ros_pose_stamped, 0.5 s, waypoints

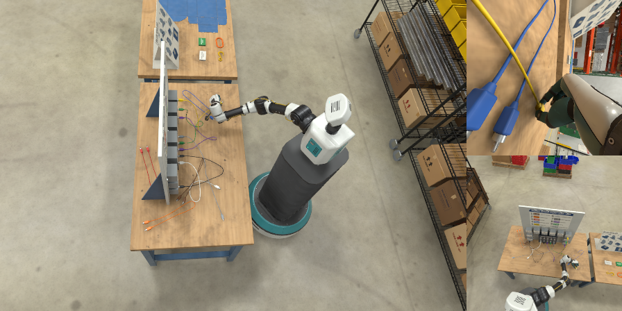R 121 -750 16, -69 0 -72, 0 -100 0, 5, tips 15 31 125, 16 58 126, 6 44 74, -10 40 66, -22 39 60. Base. Camera 1114 273 1968, -37 -29 -88, -77 62 12
pose: {position: {x: 0.1212, y: -0.7505, z: 0.0155}, orientation: {x: -0.928, y: 0.001, z: 0.374, w: 0.001}}
gripper: {position: 0.0046}
thumb: {thumb_x: 0.0152, thumb_y: 0.0313, thumb_z: 0.1248}
index: {index_x: 0.0157, index_y: 0.0580, index_z: 0.1262}
middle: {middle_x: 0.0064, middle_y: 0.0438, middle_z: 0.0745}
ring: {ring_x: -0.0103, ring_y: 0.0399, ring_z: 0.0658}
little: {little_x: -0.0217, little_y: 0.0387, little_z: 0.0598}
base: {forward: 0.0000, left: 0.0000, turn_left: 0.000}

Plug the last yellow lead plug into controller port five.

pose: {position: {x: 0.1213, y: -0.7504, z: 0.0156}, orientation: {x: -0.928, y: 0.001, z: 0.374, w: 0.001}}
gripper: {position: 0.0000}
thumb: {thumb_x: 0.0161, thumb_y: 0.0464, thumb_z: 0.1196}
index: {index_x: 0.0177, index_y: 0.0439, index_z: 0.1201}
middle: {middle_x: 0.0064, middle_y: 0.0439, middle_z: 0.0693}
ring: {ring_x: -0.0103, ring_y: 0.0402, ring_z: 0.0611}
little: {little_x: -0.0205, little_y: 0.0398, little_z: 0.0551}
base: {forward: -0.0001, left: 0.0000, turn_left: 0.000}
